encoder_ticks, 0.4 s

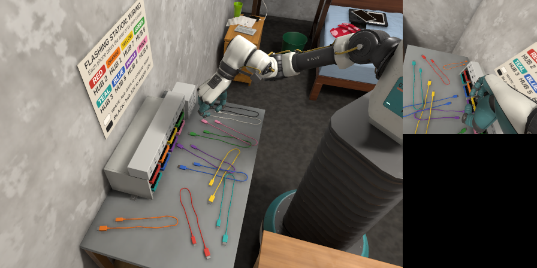R joints 21 50 125 47 -96 26, 462 -365 1073, 0 0 -100, 100 0 0, 10, tips 17 29 107, 18 65 108, 6 43 74, -10 40 66, -21 39 60. Torso joints 375. Base. Camera 867 184 1768, -36 -54 -76, -83 55 0
2286,2612,3468,2583,951,2342,10,17,29,107,18,65,108,6,43,74,-10,40,66,-21,39,60,375,0,0,2048

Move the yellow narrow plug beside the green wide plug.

2283,2619,3468,2587,959,2345,10,17,29,107,18,65,108,6,43,74,-10,41,66,-21,39,60,375,-4,34,2182
